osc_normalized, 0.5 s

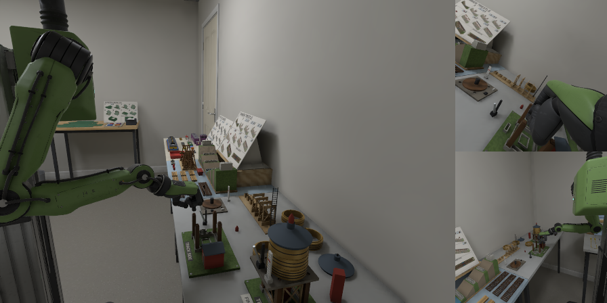R 385 -208 122, 34 6 -94, 94 -11 33, 0, tips 21 44 81, 17 48 125, 6 44 74, -10 40 66. Base. Camera 117 -920 524, 47 85 -26, 88 -48 3

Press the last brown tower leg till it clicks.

[-0.062, -0.230, 0.067, 0.006, 0.000, 0.032, 1.00, 0.000, 0.000, 0.000, 0.000, 0.000, 0.000, 0.000, 0.000, 0.000, 0.000, 0.000, 0.000, 0.000, 0.000, 0.000]
